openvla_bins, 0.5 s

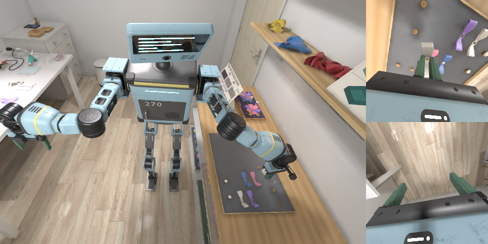R -699 118 873, -8 72 69, 100 5 6, 110. L 463 296 999, -8 72 69, -97 11 -23, 11. Base. Camera 969, 8 -72 -69

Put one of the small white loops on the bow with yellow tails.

128 128 128 128 128 128 255 155 66 196 129 123 124 0 128 128 128
